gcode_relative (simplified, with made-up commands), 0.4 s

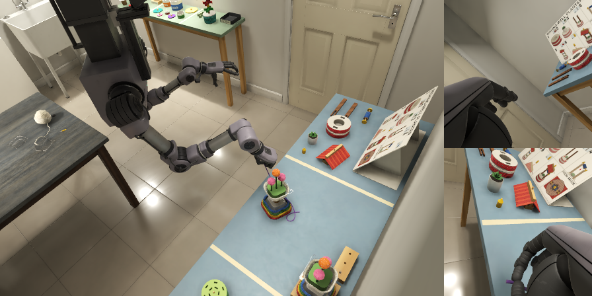R 517 -236 111, -18 10 -98, 98 -4 -18, 0, tips 16 39 109, 21 51 110, 5 45 64, -12 42 57, -28 40 52. L 450 307 220, 49 12 -87, -87 12 -47, 96, tips 15 22 118, 27 -115 120, 5 -117 119, -17 -116 115, -42 -112 96. Base. Camera 330 -1066 1151, 1 68 -73, 98 -15 -13

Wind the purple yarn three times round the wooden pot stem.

T1 G91 G1 X-84.8 Y-38.0 Z-2.0 A-2.7 B3.7 C-0.4 S0.0
